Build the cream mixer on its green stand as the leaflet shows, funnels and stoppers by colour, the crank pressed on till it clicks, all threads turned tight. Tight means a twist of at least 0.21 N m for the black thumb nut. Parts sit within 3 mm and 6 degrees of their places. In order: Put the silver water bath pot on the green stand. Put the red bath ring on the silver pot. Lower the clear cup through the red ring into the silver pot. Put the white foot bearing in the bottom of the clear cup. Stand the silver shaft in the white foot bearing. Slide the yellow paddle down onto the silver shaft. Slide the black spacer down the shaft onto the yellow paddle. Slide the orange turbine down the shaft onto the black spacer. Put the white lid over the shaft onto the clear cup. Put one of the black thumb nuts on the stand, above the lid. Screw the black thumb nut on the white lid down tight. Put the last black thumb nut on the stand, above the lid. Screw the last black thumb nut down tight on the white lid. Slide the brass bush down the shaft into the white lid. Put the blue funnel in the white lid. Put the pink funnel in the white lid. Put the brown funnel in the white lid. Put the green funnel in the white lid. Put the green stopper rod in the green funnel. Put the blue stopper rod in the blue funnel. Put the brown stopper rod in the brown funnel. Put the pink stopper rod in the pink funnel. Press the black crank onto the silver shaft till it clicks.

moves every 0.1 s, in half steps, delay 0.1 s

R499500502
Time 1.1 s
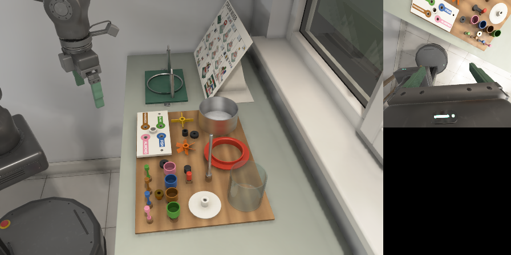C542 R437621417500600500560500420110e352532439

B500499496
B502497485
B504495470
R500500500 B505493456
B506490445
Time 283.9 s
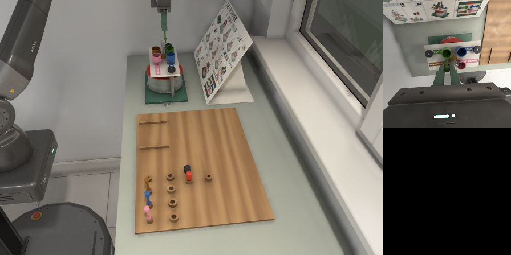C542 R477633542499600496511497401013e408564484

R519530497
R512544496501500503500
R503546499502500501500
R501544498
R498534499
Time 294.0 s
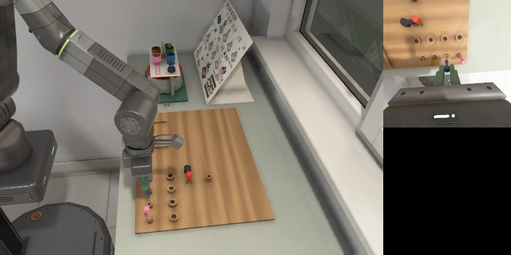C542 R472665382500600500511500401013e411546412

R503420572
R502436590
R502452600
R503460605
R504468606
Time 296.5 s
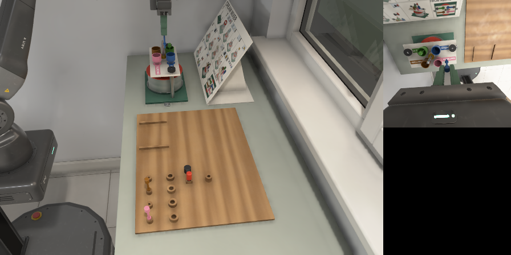C542 R479627522497600496511496401013e405553469

R501522539
R498530514
R497528501
R499516497
R499504497
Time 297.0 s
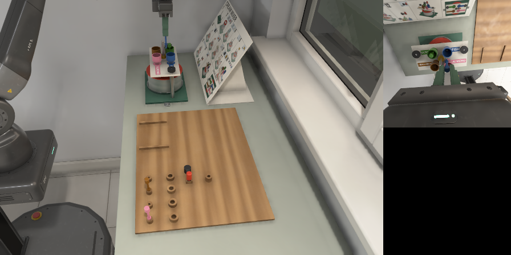C542 R479633529496600496511497401013e408559477

hold
R497498497
hold
hold
R499498497
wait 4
R498498495
hold
hold
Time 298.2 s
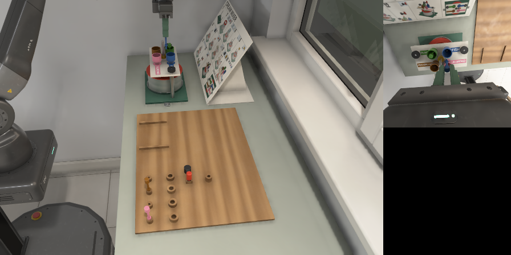C542 R479633529497600496511497401013e408559476

hold
R499498497
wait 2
R508504497
R519512497503500499500
R519530495
R510544496
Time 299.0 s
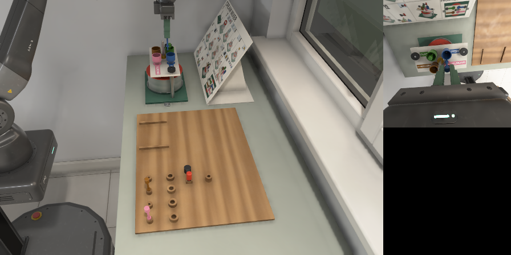C542 R481635529497600497511497401013e409560477

R503548499
R499542497
R497534497
R497528497
R498522499
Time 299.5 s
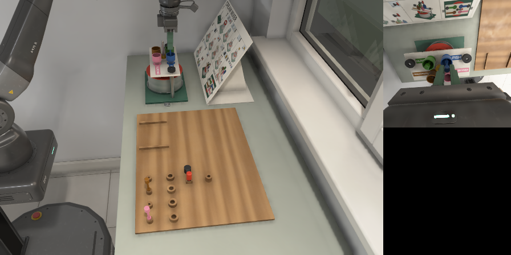C542 R483646528497600497511498401013e412562478

R498518499
R499508497
R499500497
hold
hold
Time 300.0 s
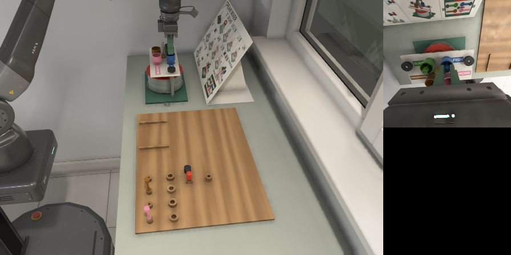C542 R483651529497600497511498401013e412564479

R499498497500500500511
hold
hold
R496498498
hold
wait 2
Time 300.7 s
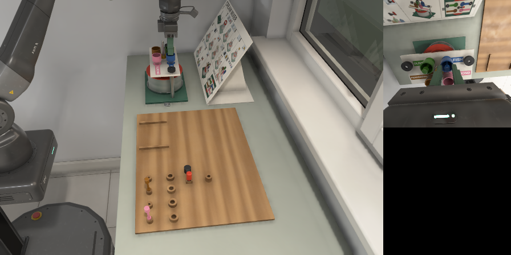C542 R483651529497600497511498401024e412564479

R499478497
R499458497
R498440495
R498434488
R497448466
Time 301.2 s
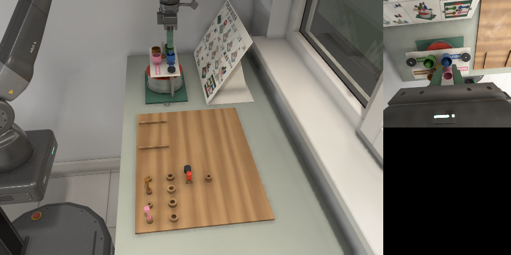C542 R483641528497600497511498401024e411562478

R493474439500500500506
R489496411
R488506396
R487512389501500498500
R487514389
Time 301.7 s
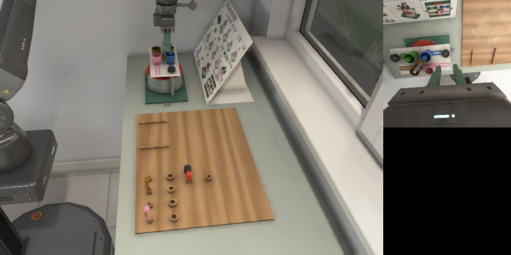C542 R481638508497600498511498401030e407552466

R487514389
R490514388500500500500
R490514388
R487514389501500498500
R486514391
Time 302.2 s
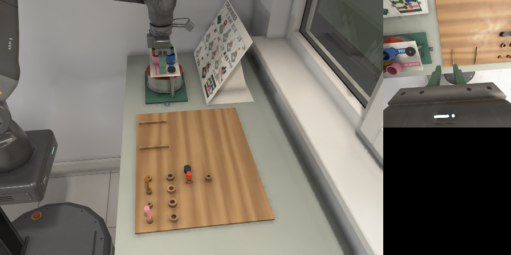C542 R478642478498600499511499401030e402544451

R487512389
R489514390
R489516390
R488516391501500498500
R488516391
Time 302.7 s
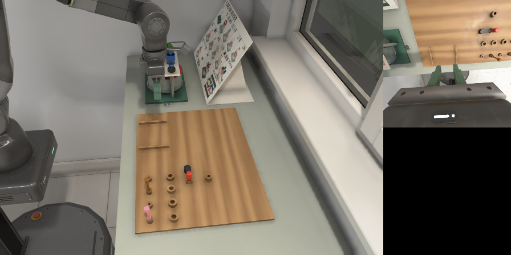C542 R476647449499600499511499401030e398540439

R488518391
R488522391
R488524391
R488526391
R489530394
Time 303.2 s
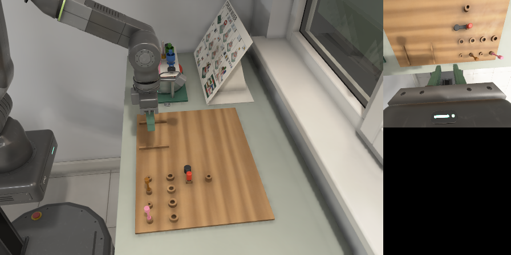C542 R473653420499600500511500401030e399539429

R488534398501500498500
R489542405
R491544416
R493538443
R495528470
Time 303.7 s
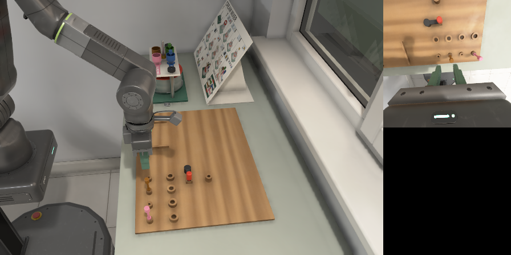C542 R471663395500600501511501401030e405542419

R497514490
R498504499
hold
hold
hold
hold
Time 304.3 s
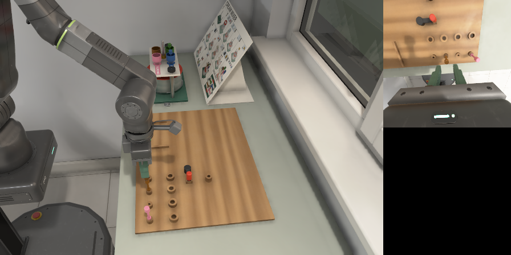C542 R471666392500600500511500401030e408544417

R498498504
hold
hold
R497500501
hold
hold
R497498501
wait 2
R497512501
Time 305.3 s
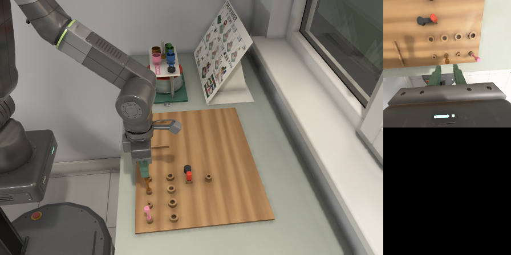C542 R470666393500600500511500401030e408544417

R497526501
R499540502
R500544500
R498538499
R497528501
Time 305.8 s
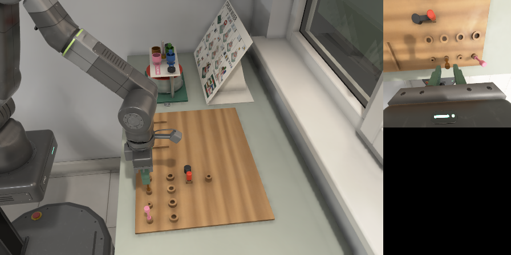C542 R471675393500600500511501401030e413546417

R497514501
hold
hold
R497498501498500499496
R497498501
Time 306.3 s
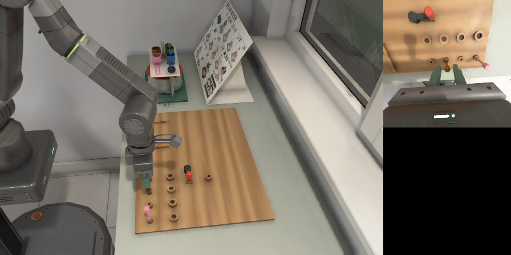C542 R471678393500600500511500401030e416548416

R497498501500500500496
hold
R498498499500500500496
hold
R497498501500500500496
hold
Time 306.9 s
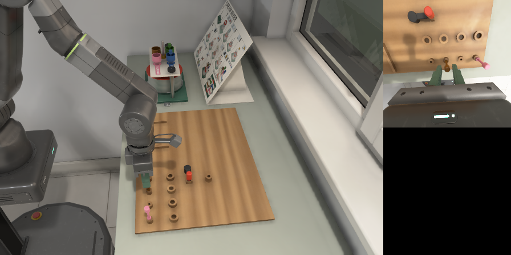C542 R470678393500600500511500401026e416548416

R499498502500500500496
R499500502500500500496
R497500501500500500496
R497498501500500500496
R498498499501500498496
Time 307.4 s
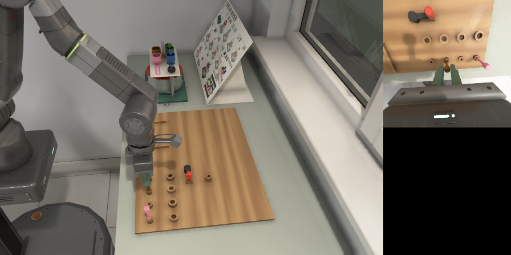C542 R470678393500600500511500401014e416548416

R498498499501500498496
hold
R498498499497500501496
hold
R498498499500500500500
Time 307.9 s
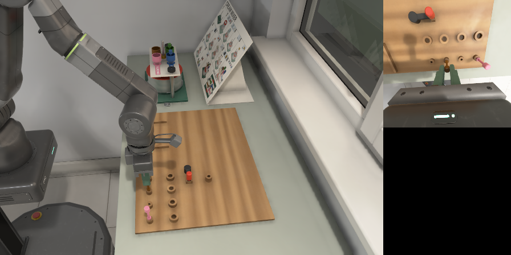C542 R471678393500600500511500401013e416548416

hold
hold
hold
R497490501
R497478501
R497456507
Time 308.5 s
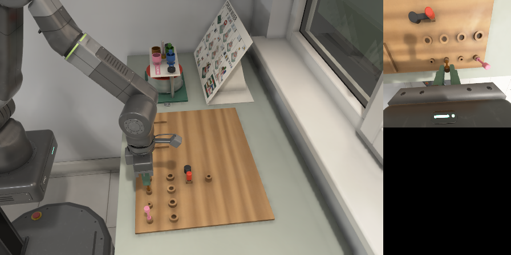C542 R471677393500600501511501401013e415548416

R498438521
R496430546
R497432572
R495440591499500502500
R495450597
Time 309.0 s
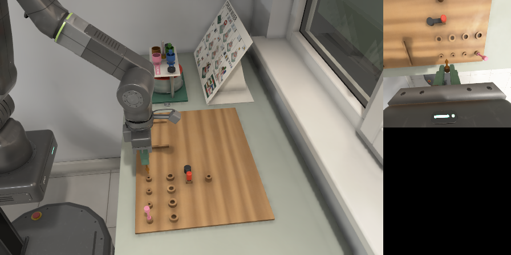C542 R470662402500600500511500401013e404541422

R494458599
R495462602500500500500
R494466604
R494470604
R494472604501500503500
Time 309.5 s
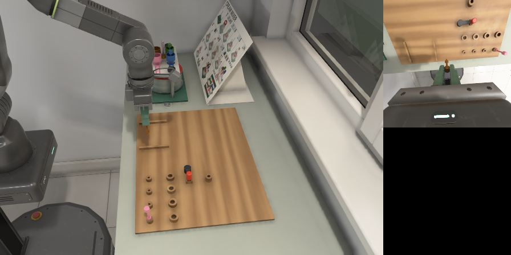C542 R469651429499600499511499401013e395538431

R494474604
R496476606
R494476605500500500500
R494478605499500502500
R496478604
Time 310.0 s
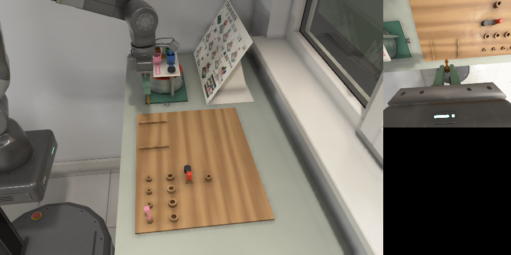C542 R468644457498600498511498401013e392538440

R496480604
R494480605500500500500
R494482605499500502500
R494482605
R494482604
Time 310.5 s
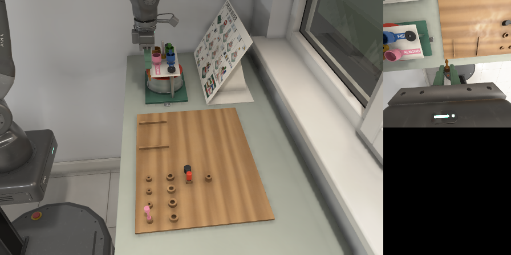C542 R467639486497600497511497401013e393541451

R494482604
R494484605
R494484605499500502500
R496484604
R496486604
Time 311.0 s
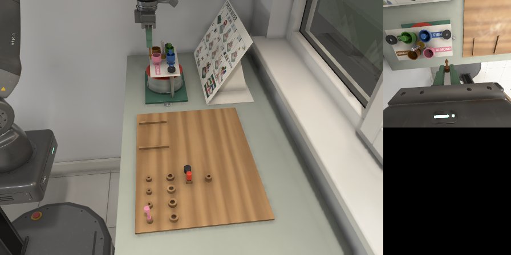C542 R465634515496600496511497401013e397547465

R494488599
R494492588
R495498561
R497504533
R497504512502500501500
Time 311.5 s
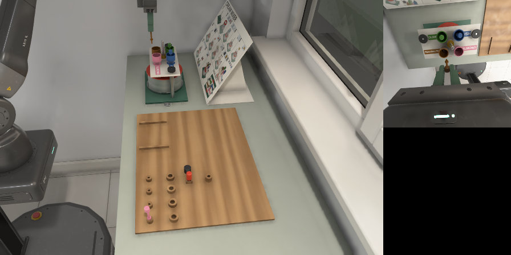C542 R464633540496600496511496401013e400557480

hold
R499498497
hold
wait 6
R498498495
R499498493
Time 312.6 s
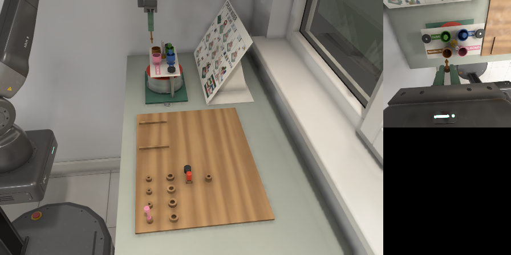C542 R464633541495600496511497401013e401558481

hold
R499498497
hold
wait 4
R508504497
R517514496501500498500
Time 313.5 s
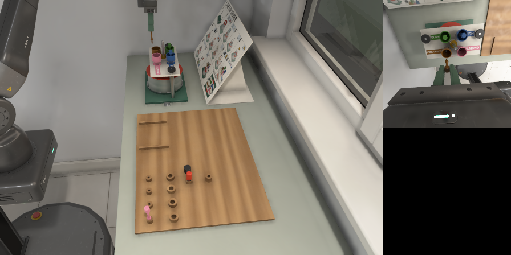C542 R465633541495600496511497401013e401558481

R517532496
R508546497503500499500
R501548498
R499540497
R499532497
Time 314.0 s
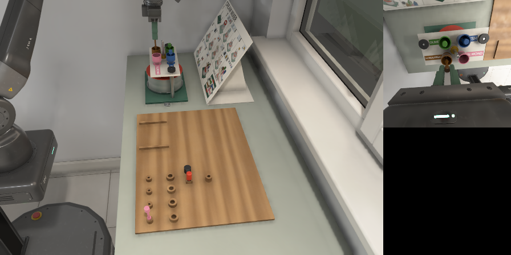C542 R468642541496600498511498401013e403560482

R499526497
R499522497
R499516497
R499508497
hold
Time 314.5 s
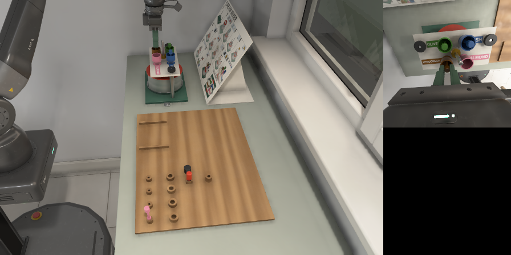C542 R468650541496600498511498401013e404562483

hold
hold
R498498499500500500511
hold
hold
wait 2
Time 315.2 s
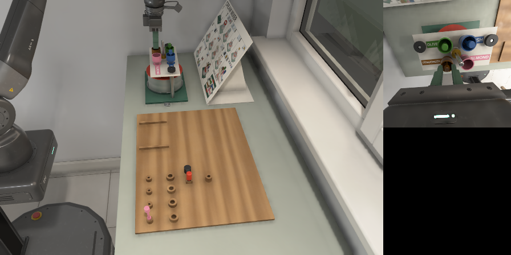C542 R468650541496600497511498401024e405562484

hold
hold
hold
R497478497
R497456497
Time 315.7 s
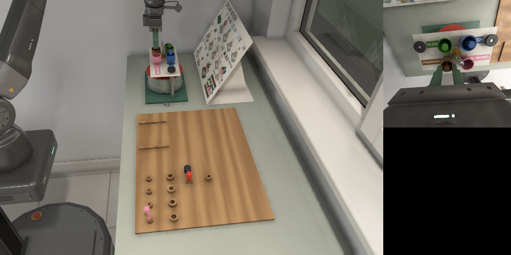C542 R468650541496600497511498401024e405562484

R497434497
R499428493
R499446476
R500472452
R501492423
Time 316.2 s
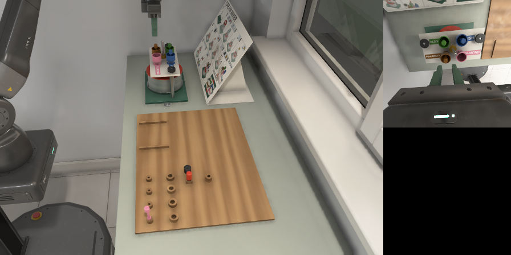C542 R468636539496600498511498401024e402558480

R500504400500500500506
R500510388501500498500
R500512388
R500514388
R502514389
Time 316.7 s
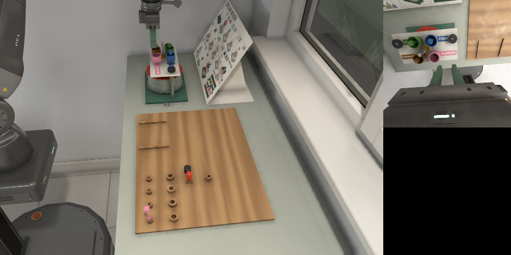C542 R469637514497600498511499401029e399548465

R502512389
R500512388
R500514388501500498500
R500514388
R500512388
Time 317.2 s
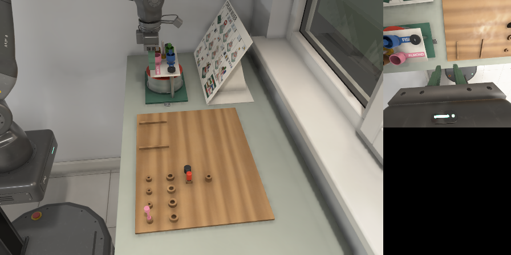C542 R470642481497600499511499401030e395541448

R500514388
R502514389499500497500
R502514389
R500514388
R500516388
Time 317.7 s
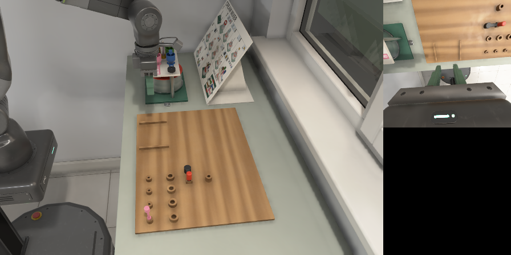C542 R470646454498600499511499401030e394538439

R501516390
R501516390501500498500
R501516390
R501516390
R501518390
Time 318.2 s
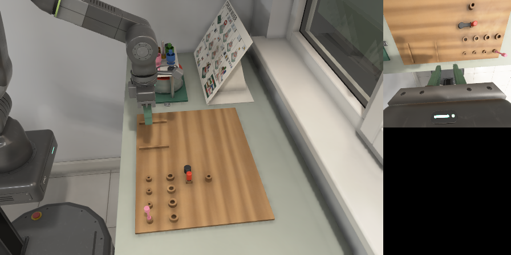C542 R471650424499600500511500401030e396538429

R501520390
R501520390
R501522390499500497500
R501524392
R502526395
